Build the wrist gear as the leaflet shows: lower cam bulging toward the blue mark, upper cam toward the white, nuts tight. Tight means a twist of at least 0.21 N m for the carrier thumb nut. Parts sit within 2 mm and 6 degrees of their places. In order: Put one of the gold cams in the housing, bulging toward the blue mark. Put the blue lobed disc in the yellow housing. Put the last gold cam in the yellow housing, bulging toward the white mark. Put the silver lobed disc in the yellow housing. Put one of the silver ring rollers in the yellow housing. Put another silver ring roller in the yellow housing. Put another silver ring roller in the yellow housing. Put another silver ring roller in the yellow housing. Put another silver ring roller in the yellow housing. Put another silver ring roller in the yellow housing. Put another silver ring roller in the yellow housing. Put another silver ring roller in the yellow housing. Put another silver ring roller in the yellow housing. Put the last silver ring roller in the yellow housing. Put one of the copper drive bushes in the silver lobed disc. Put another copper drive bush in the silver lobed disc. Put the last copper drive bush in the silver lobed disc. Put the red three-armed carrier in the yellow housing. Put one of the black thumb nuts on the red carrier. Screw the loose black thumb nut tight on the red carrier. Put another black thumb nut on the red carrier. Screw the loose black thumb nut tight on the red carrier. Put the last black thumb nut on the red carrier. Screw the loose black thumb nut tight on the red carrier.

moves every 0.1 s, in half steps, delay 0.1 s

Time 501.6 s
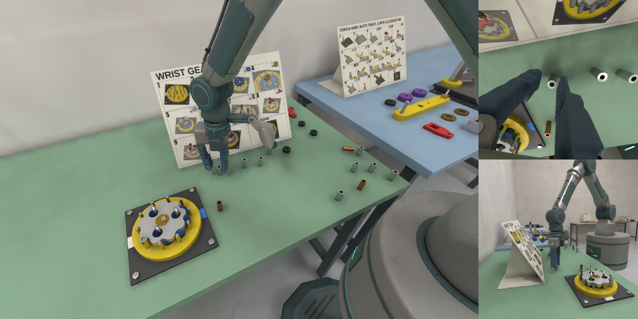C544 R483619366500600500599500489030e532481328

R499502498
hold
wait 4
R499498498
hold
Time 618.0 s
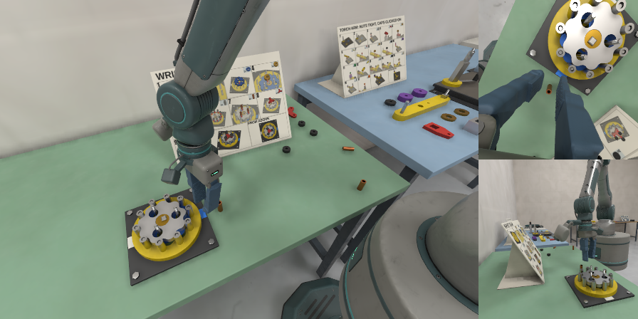C544 R475607328494600496430499572026e535469306

R531530526508492491500
R516516512
hold
hold
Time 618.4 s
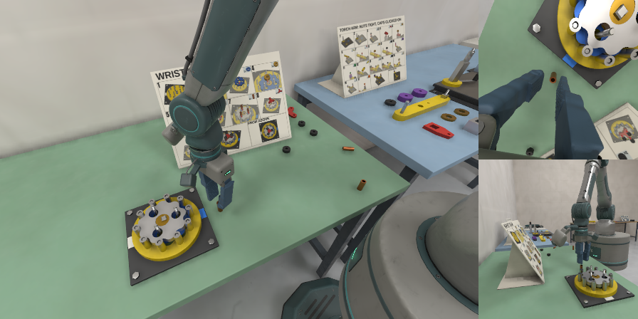C544 R480612333499600500426499568026e533472309

hold
R501522502500498500500
R501544502
R504540499
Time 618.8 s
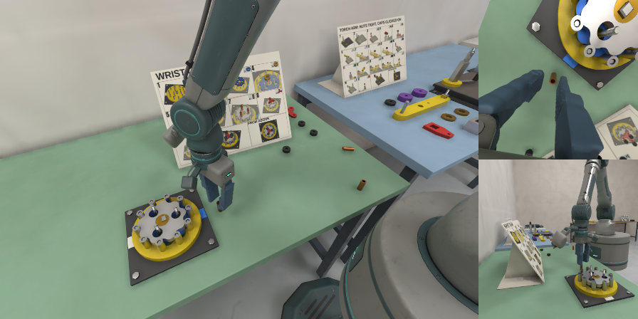C544 R480616334500600500426500567026e531473310

R507522496
R507506496
R506500498
hold
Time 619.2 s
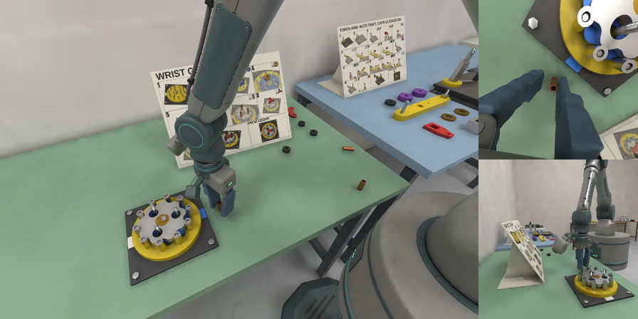C544 R481620333499600500426500567026e528476311

R502498499
hold
hold
R502496499500500500482
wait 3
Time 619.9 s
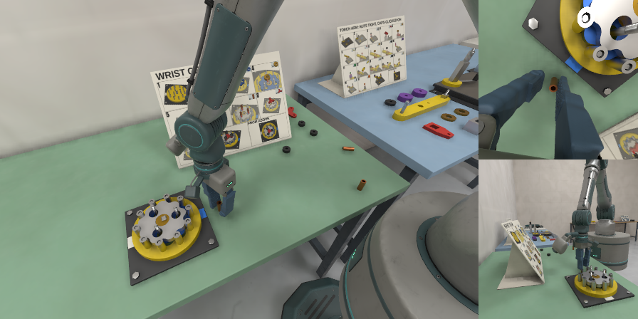C544 R481620333500600500426500567018e528476311

hold
hold
R502488499500502500495
R500472500500506500500
